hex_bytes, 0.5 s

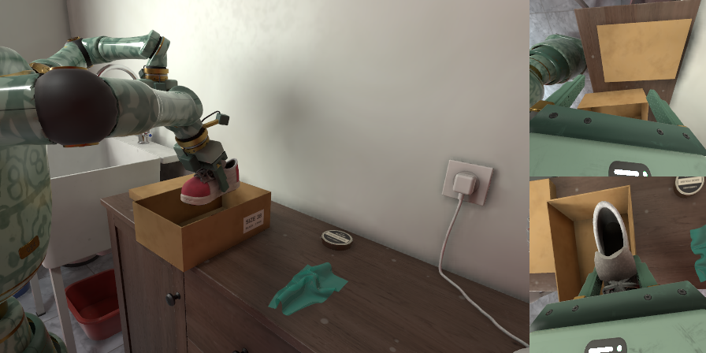R -111 281 765, 27 89 37, 82 -1 -57, 51. L -314 181 1025, 0 100 -1, 87 1 50, 110. Camera 450, 1 32 95, 100 -3 0

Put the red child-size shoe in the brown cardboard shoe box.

72450DB227828048EB9F88C3984A1080080BC21000
